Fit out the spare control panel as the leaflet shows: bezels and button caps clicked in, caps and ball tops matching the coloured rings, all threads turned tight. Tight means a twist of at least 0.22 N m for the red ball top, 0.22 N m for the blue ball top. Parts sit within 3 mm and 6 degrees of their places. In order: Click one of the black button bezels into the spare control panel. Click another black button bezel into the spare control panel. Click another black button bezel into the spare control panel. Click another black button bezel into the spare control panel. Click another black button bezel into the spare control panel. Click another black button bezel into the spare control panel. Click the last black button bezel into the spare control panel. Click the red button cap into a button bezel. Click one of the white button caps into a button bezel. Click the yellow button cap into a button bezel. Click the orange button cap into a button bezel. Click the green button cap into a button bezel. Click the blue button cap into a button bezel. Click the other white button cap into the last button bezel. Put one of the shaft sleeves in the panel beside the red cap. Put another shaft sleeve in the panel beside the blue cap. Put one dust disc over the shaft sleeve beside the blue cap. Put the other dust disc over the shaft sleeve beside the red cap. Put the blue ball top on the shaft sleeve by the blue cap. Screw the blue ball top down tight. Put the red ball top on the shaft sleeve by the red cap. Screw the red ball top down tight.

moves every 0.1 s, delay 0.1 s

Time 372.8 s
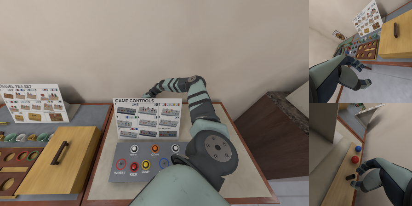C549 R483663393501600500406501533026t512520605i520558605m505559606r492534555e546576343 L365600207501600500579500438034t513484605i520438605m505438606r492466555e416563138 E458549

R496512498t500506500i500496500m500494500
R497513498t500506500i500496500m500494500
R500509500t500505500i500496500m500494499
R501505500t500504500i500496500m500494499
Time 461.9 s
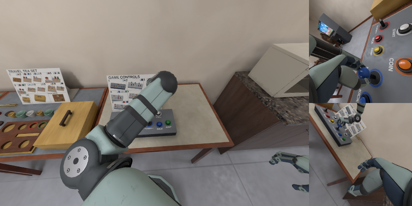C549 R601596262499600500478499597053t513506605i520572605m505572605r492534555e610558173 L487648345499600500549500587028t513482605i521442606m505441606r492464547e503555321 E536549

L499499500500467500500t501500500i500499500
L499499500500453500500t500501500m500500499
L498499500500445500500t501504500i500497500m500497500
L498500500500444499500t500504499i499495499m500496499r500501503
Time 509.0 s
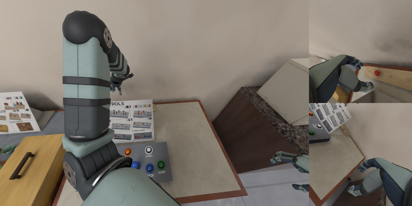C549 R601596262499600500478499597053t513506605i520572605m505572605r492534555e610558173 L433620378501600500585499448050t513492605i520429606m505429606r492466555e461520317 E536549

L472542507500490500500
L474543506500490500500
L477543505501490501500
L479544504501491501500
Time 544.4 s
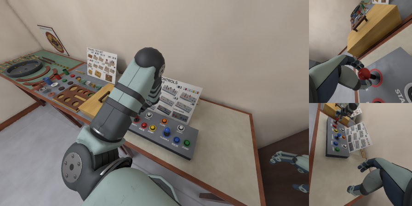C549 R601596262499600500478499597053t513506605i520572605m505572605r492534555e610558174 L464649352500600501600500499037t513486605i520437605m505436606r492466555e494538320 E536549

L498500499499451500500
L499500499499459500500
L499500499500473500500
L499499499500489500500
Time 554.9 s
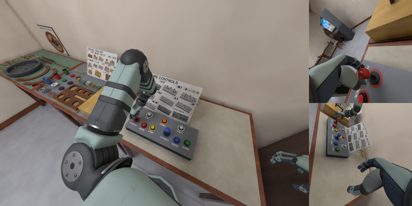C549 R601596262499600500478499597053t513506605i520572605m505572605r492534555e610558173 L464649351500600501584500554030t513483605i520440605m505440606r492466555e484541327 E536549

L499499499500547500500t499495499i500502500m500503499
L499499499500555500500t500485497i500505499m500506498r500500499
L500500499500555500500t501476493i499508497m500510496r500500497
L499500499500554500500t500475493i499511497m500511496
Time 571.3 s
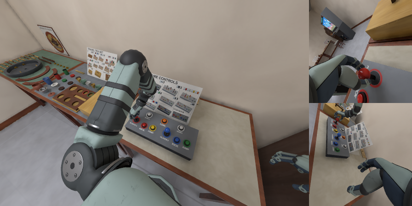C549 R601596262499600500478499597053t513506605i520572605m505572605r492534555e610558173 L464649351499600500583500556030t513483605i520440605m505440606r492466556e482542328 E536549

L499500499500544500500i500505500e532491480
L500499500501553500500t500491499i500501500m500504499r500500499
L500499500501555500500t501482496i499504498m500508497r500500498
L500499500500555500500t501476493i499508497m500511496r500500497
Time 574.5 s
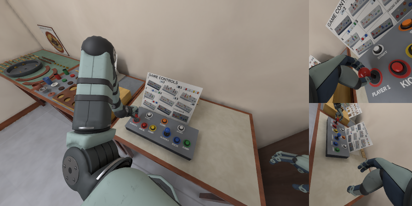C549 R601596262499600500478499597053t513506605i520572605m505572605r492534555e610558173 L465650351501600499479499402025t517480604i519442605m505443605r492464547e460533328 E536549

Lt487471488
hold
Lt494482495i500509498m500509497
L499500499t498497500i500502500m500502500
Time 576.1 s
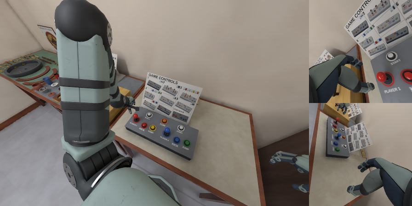C549 R601596262499600500478499597053t513506605i520572605m505572605r492534555e610558174 L461625352501600500495500400059t513496604i520424605m505425605r492466554e466511304 E536549

L493482501500495500500
L496491501
hold
hold
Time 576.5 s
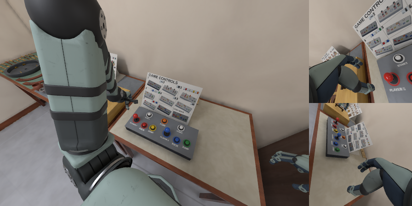C549 R601596262499600500478499597053t513506605i520572605m505572605r492534555e610558174 L459618352501600500501500400060t513497605i520424605m505425605r492466555e467508299 E536549

hold
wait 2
L500500499
hold
hold
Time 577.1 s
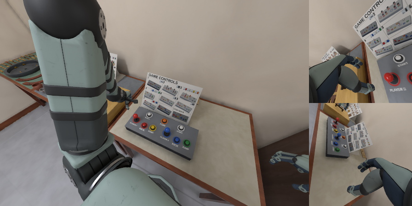C549 R601596262499600500478499597053t513506605i520572605m505572605r492534555e610558174 L459618352501600500501500400060t513497605i520424605m505425605r492466555e468508299 E536549

hold
hold
hold
hold
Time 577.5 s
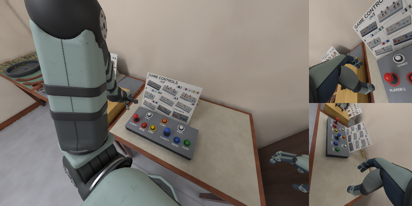C549 R601596262499600500478499597053t513506605i520572605m505572605r492534555e610558174 L459618352501600500501500400060t513497605i520424605m505425605r492466555e468508299 E536549

hold
hold
hold
hold
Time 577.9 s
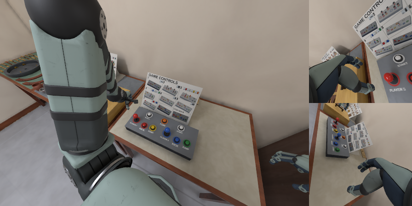C549 R601596262499600500478499597053t513506605i520572605m505572605r492534555e610558174 L459618352501600500501500400060t513497605i520424605m505425605r492466555e468508299 E536549

done
